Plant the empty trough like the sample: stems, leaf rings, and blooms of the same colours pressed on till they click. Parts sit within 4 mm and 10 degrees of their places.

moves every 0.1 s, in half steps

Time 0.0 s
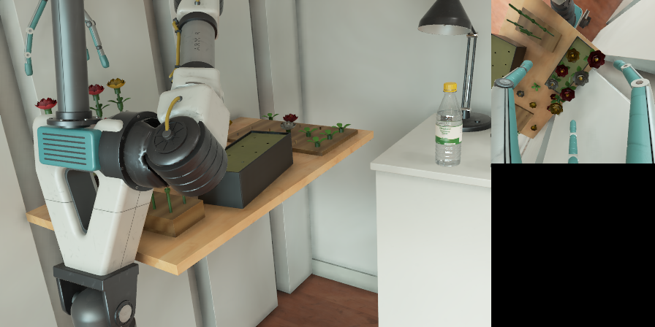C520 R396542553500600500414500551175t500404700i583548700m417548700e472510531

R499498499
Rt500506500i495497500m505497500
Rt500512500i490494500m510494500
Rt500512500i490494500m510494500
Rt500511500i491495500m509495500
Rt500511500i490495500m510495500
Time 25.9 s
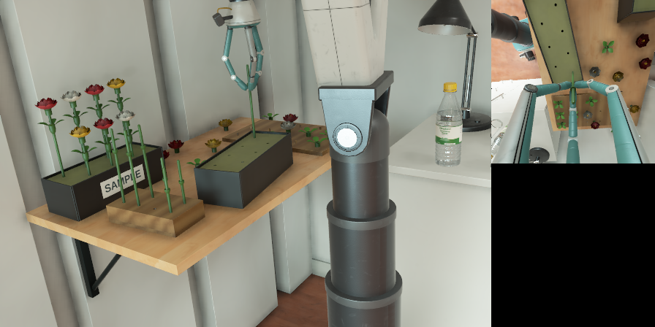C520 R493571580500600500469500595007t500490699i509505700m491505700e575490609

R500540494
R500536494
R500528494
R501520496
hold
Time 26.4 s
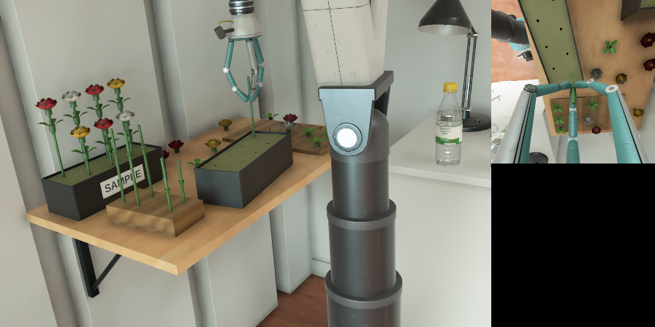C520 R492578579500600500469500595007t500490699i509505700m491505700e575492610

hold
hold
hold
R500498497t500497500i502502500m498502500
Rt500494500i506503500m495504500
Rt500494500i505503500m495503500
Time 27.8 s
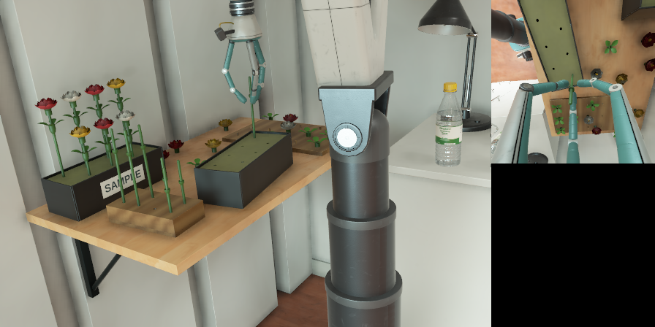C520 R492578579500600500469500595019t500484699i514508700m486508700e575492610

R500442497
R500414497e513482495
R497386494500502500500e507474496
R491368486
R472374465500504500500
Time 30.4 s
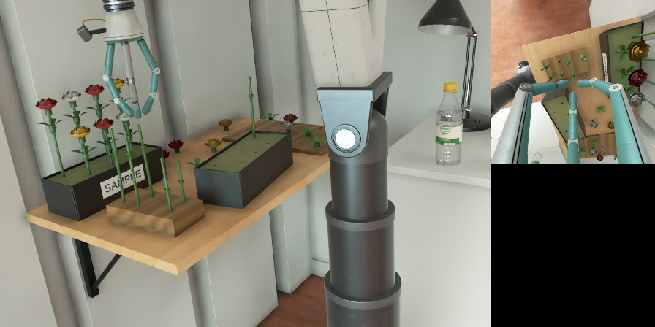C520 R434565522500600499482501598019t500484699i514508700m486508700e493479587

R500516494
R500538494501500501500
R498558496
R500576497
R500582497
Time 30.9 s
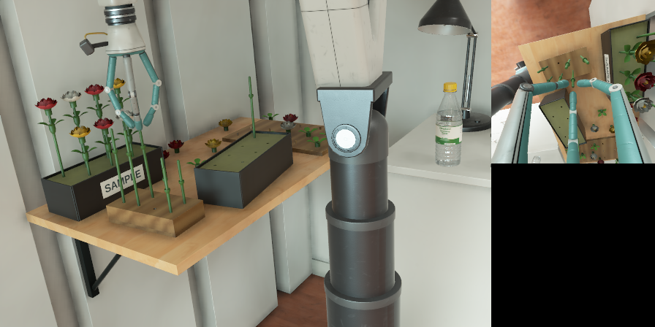C520 R434573522500600500482500598019t500484699i514508700m486508700e492483587

R503574497
R503564497e496528499
R503546497
R500534497
hold
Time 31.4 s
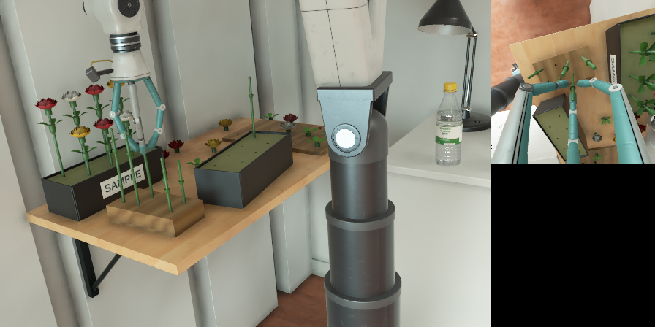C520 R434585522500600500482500598019t500484699i514508700m486508700e490489586

hold
R501502496
Rt500503500i497498500m503498500
Rt500505500i495497500m505497500
Rt500505500
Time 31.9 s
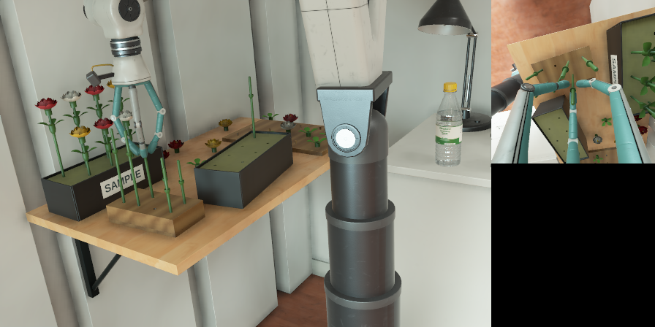C520 R434587522499600500482500598014t500486699i511506700m489506700e490489586

Rt500502500i497499499m503499499
Rt500502500i497499499m502499499
R501498499i499500500m501500500
hold
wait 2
R501488496
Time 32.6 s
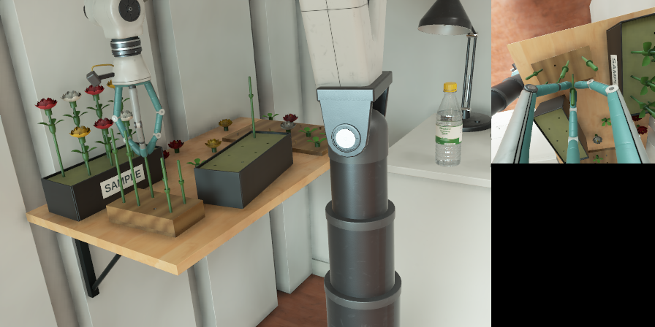C520 R434587522499600500482500598007t500490699i508505700m492505700e490489586

R501476496
R500454497
R501436499
R503424500
R509424503
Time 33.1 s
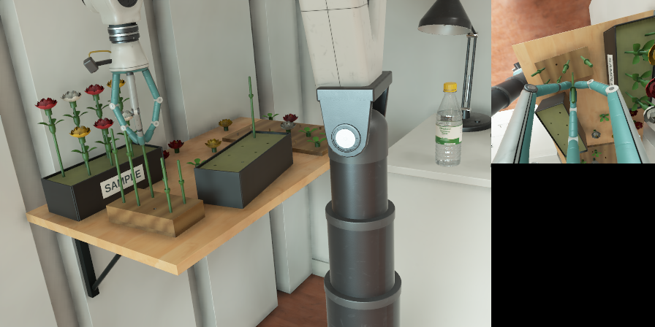C520 R434579522499600500482500598007t500490699i508505700m492505700e491485587

R523430514500502500500
R542438532501504499500
R566444552501506499500
R586448572501506499500
R601452583500506500500e622476572
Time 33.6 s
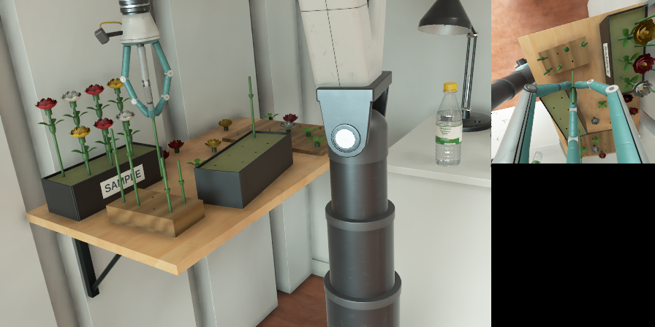C520 R442567529499600500485500599007t500490699i508505700m492505700e501479594

R608454590500508500500
R614458592499508499500
R614460592500508497500
R612464591500508497500
R608466587
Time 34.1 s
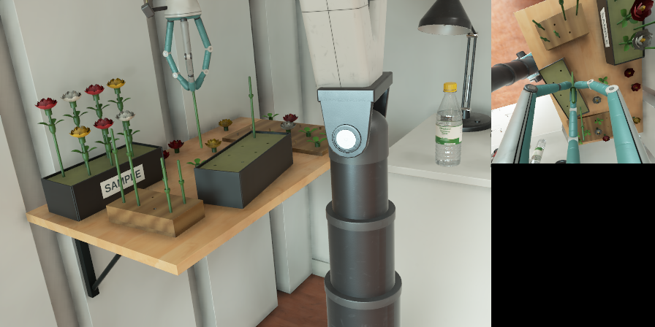C520 R464559547499600500490500599007t500490699i508505700m492505700e529478607

R595470577501506499500e643510530
R583476566501506499500
R566480552
R553486540501504499500
R540488530
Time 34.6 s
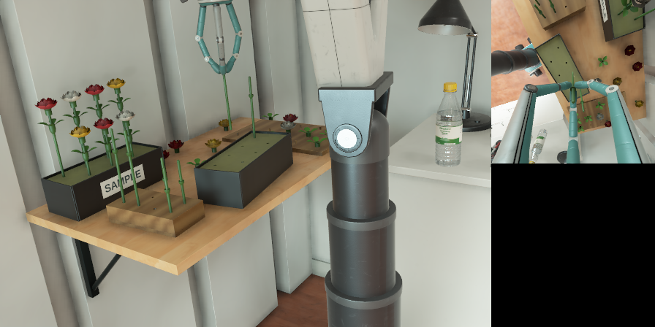C520 R480554561499600500493500600007t500490699i508505700m492505700e552480611

R530490523501502499500
R523492517
R519496512
R513502507
R507508504
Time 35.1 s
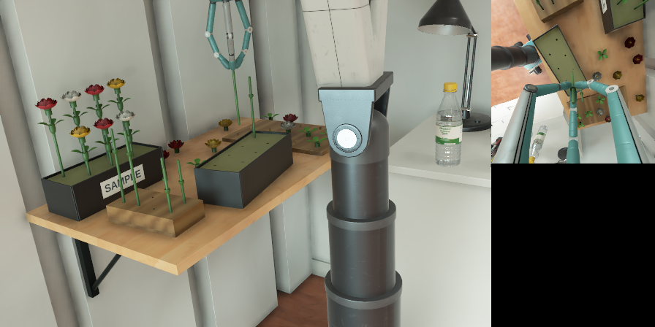C520 R484554565500600500494500600007t500490699i508505700m492505700e559481611

R503512500
R500514497
R501514496
R501512496
R501512496
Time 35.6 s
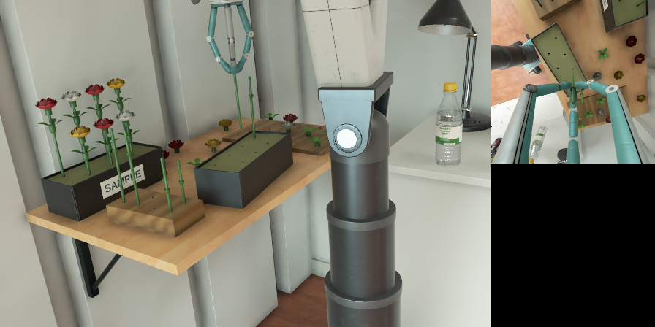C520 R485556565500600500494500600007t500490699i508505700m492505700e560482611

R501512496
R501514496
R501512496
hold
hold
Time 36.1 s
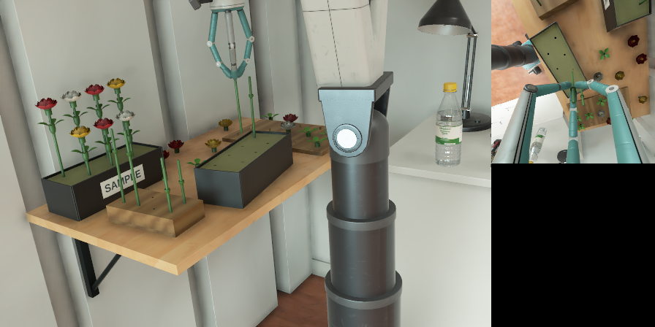C520 R485559565500600500494500600007t500490699i508505700m492505700e560483611

hold
R500498497
hold
hold
R500502497
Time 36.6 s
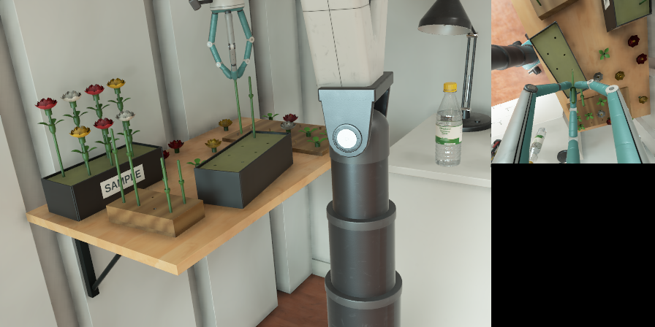C520 R485559565500600500494500600007t500490699i508505700m492505700e560483611

R500506497
R500514497
R500520497
R500524497
R500526497
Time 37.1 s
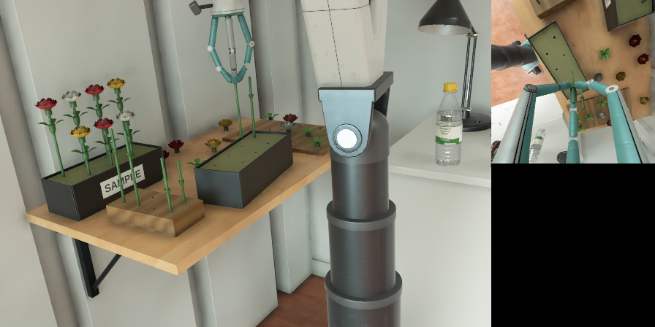C520 R484562565500600500494500600007t500490699i508505700m492505700e559484611

R500524497
R500522497
R500522497e506504500
R501522496e504500498
R501522496e510504501
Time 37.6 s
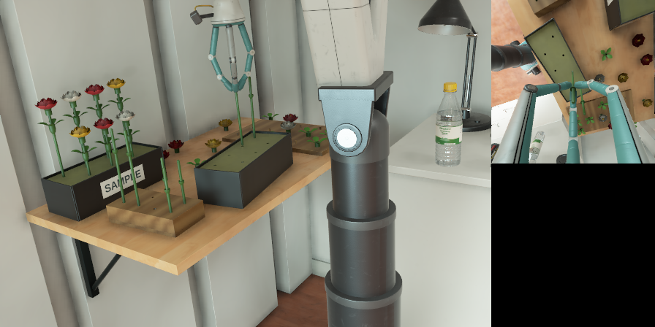C520 R484567565500600500494500600007t500490699i508505700m492505700e559485611

R501524496e506508500
R503532497
R503540497
R503542497
R503538494
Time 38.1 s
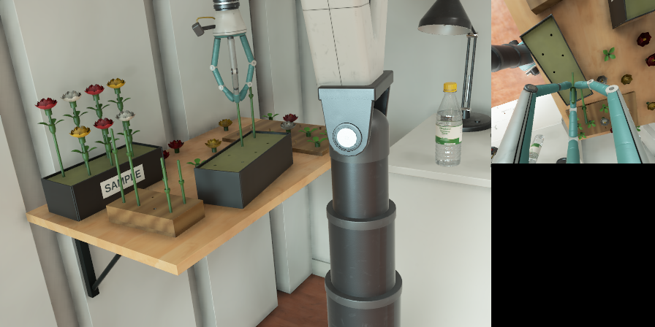C520 R485574565500600500494500600007t500490699i508505700m492505700e558487611

R501530496
R501520496
hold
hold
hold
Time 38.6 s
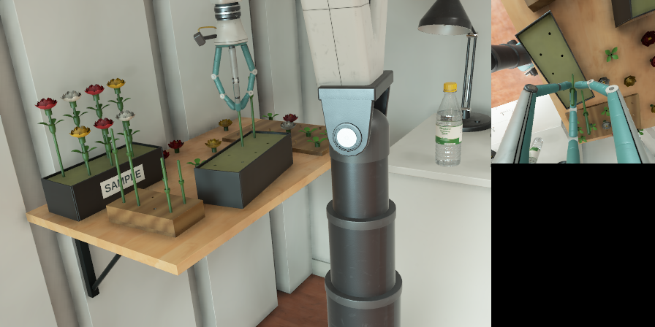C520 R485578565500600500494500600007t500490699i508505700m492505700e558488611

hold
Rt500497500i503501500m497501500
Rt500494500i506503500m494503500
Rt500494500
hold
hold
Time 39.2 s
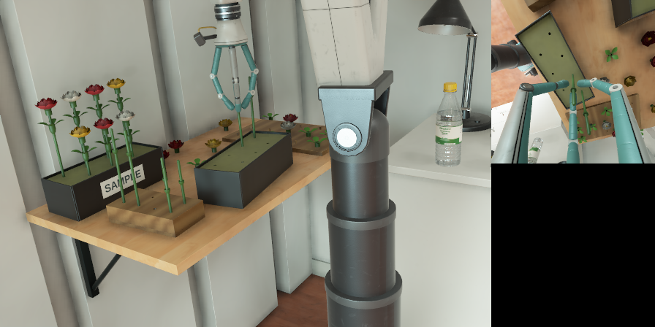C520 R485579565500600500494500600020t500484700i514508700m486508700e558488611

hold
hold
hold
hold
R501486496
R503472497
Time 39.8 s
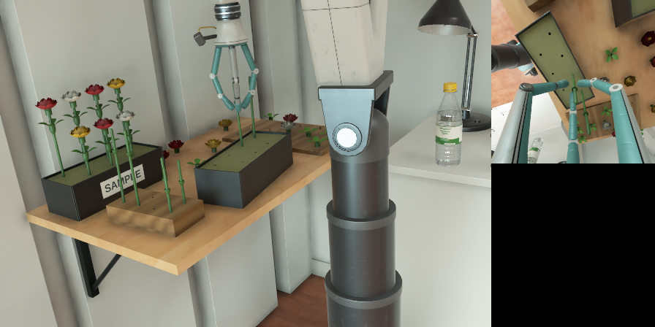C520 R485578565500600500494500600020t500483700i514508700m486508700e558488611

R500444497
R500420497500502500500
R500390494500506500500
R494372489500512500500e507462496
R477374472500520500500e477452495
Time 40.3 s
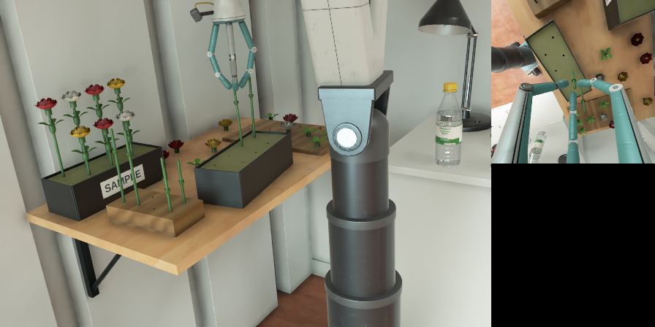C520 R484563565500600500497500600020t500483700i514508700m486508700e559485611

R455388451500526500500e440446493
R428420428499532499500e401446488
R409450410499536499500
R398480399500538500500
R395500393500540500500
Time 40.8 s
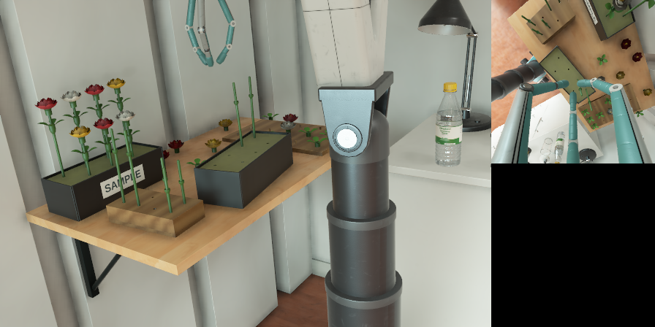C520 R471548553500600500518500598020t500483700i514508700m486508700e539474608

R393518392500540500500
R395528393499540501500e360488446
R396536395499538501500e366496441
R396542397500538503500e373498433
R399546397500538503500
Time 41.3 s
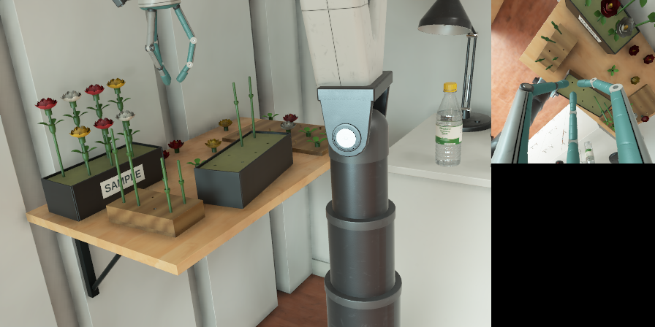C520 R450553533501600500543500590020t500483700i514508700m486508700e510471597

R398550399500540503500
R403550404499538501500
R415548413499534501500
R434538431500526503500
R454528450500518503500
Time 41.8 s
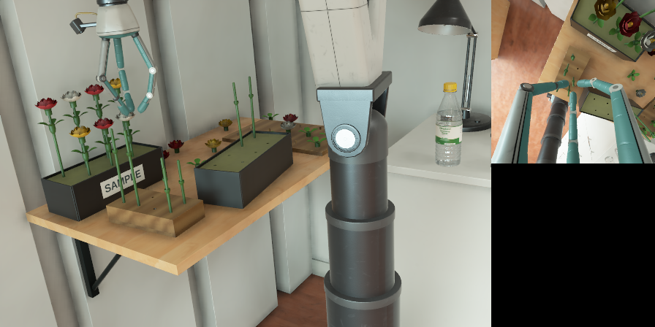C520 R432563516500600500563500577020t500483700i514508700m486508700e489475582

R474516469500512503500
hold
hold
R500498497500500500500
hold
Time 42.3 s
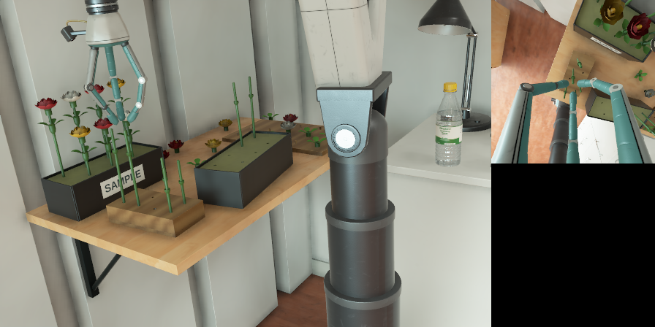C520 R428565512499600500567501574020t500483700i514508700m486508700e485476579

hold
R501506496
R501518496
R503540497
R503558497
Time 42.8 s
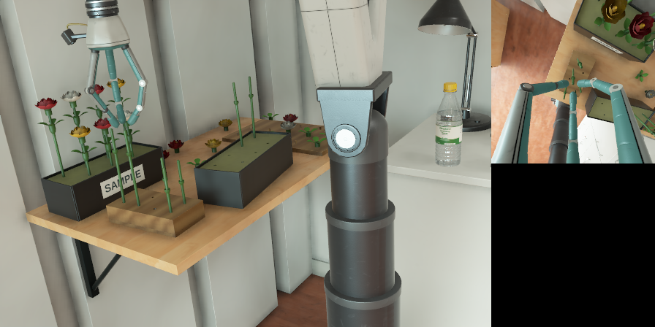C520 R428567512500600500567500574020t500483700i514508700m486508700e485477579

R501574499
R501582496e489540495
R500576497
R501562496
R501546499
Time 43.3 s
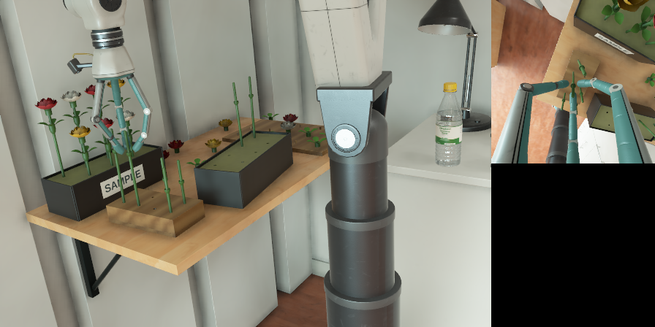C520 R428582512500600500567500574020t500483700i514508700m486508700e483484578

R501534499
hold
hold
hold
R503500497t500503500i497498500m503498500
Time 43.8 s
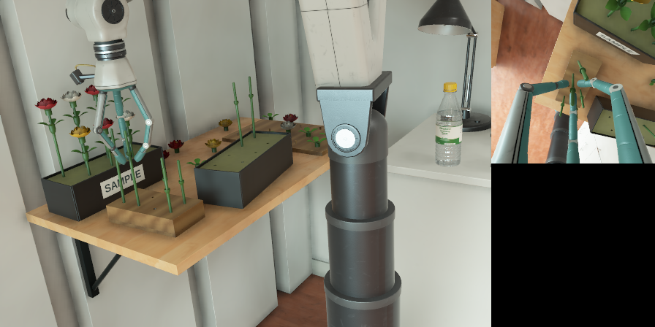C520 R428586512500600500567501574020t500483700i514508700m486508700e482487578

Rt500505500i495497500m505497500
Rt500505500
Rt500502499i498499499m502499499
Rt500502499i498499499m502499499
Rt500501500
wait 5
Rt500497500i502501500m498501500
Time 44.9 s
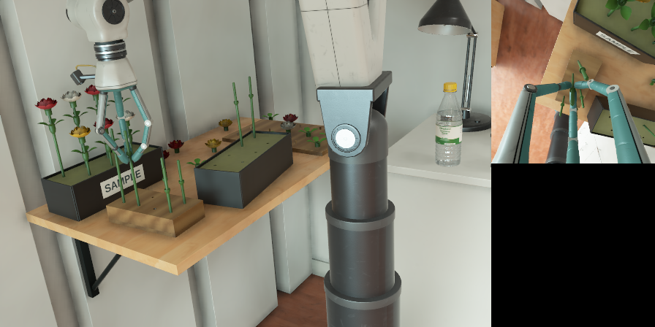C520 R428587512500600500567501574007t500490699i508505699m492505699e482487578

Rt500495500i505503501m495503501
Rt500495500i506503501m494503501
Rt500497500
Ri502501500
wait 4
Rt500504500i496498500m505498500
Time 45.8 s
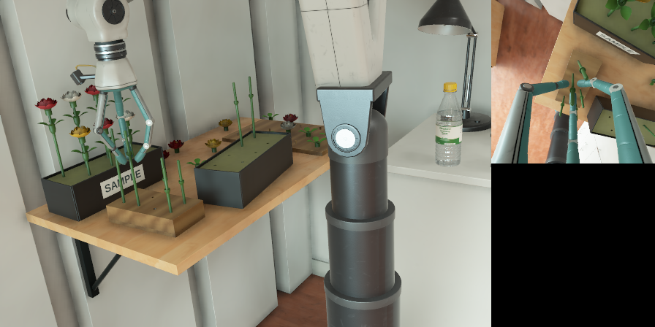C520 R428587512500600500567501574019t500484699i514508699m486508700e482487578

hold
Rt500504500i496498500m505497500
Rt500501500i498499499m502499499
Rt500501500i498499499m502499499
hold
Rm501499500
Rm501499500
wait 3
Rt500498500i502501500m497502500
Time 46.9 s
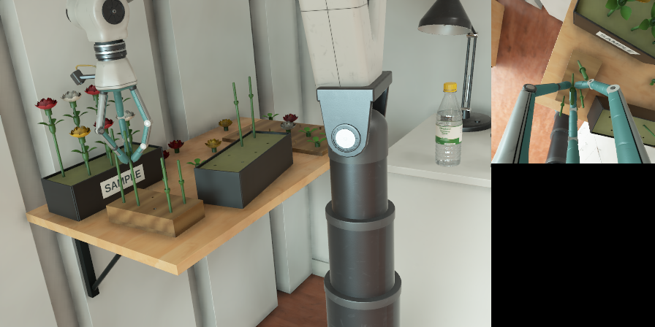C520 R428587512500600500567501574007t500489699i509505699m493504699e482487578

Rt500496500i504503501m494503501
Rt500495500i505503501m493504501
hold
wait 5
R498498496
R497498497t500502500i498499500m503498500
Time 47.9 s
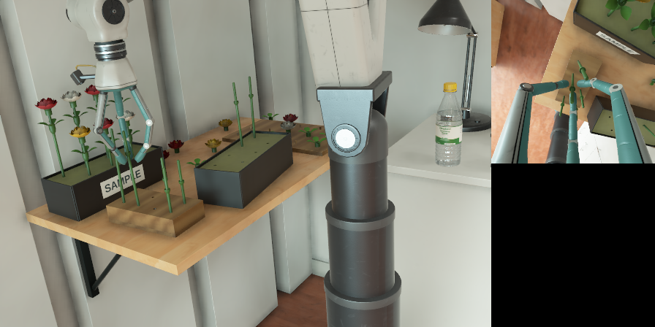C520 R428587512500600500567501574020t500484699i514508699m486508700e482487578

Rt500504500i496497500m505497500
Rt500504500m505497500
Rt500504500i496498500
Rt500501500i498499499m502499499
Rt500501500i498499499m502499499
hold
Rt500501500
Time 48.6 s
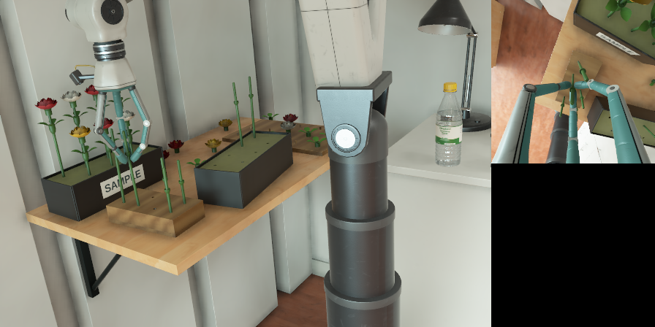C520 R428587512500600500567501574006t500489699i508505699m492504699e482487578

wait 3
Rt500497500i502501500m498502500
Rt500495500i505503501m495503501
Rt500495500i506504501m494504501
hold
Ri502501500
hold
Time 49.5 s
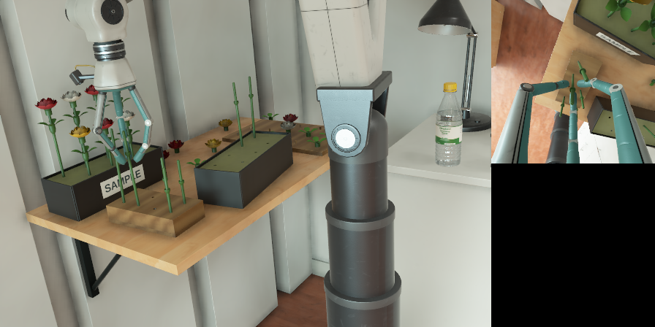C520 R428587512500600500567501574019t500484699i514508699m486508700e482487578

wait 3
Rt500505500i496498500m505497500
hold
Ri496498500
Rm502498499
Rt500501500i499499500m502498499
Ri499499500
hold
Rt500501500i499499500
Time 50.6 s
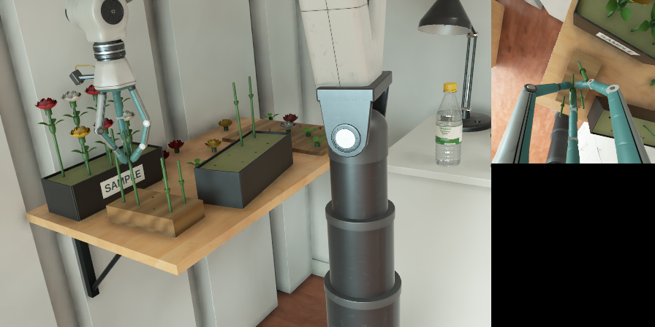C520 R428587512500600500567501574006t500490699i509505699m493504699e482487578

Rm499501500
hold
hold
hold
hold
R501490496
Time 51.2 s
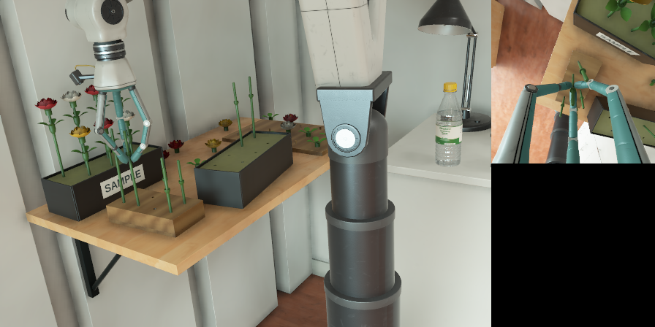C520 R428586512500600500567501574006t500490699i508504699m492505699e482487578

R501478496
R500456497
R500438497
R501426499
R507424501501500499500
